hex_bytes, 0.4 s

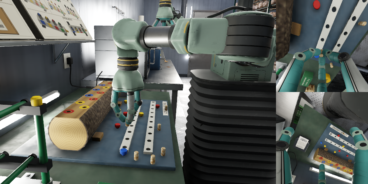R 134 -7 1072, 0 100 0, -10 0 -100, 142, tips 0 -82 147, 71 41 147, -71 41 147. L -27 232 556, 0 100 1, 72 0 69, 7, tips 0 10 147, 10 -6 146, -12 -7 146. Base. Camera 331, 1 26 97, 100 -2 0

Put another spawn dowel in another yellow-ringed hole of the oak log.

7FC7FC802800800800000800800800800800800800800800BF06E76528057E564DFFF800800800800800800800800800800800800
